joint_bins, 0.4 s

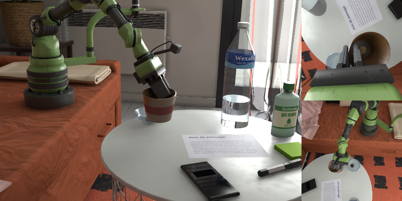R joints -17 58 75 27 20 124, 458 172 573, 45 30 -84, 63 -77 6, 13. Camera 1236 -447 870, -77 56 -31, 59 81 1

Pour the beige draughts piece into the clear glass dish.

102 103 172 198 144 99 1
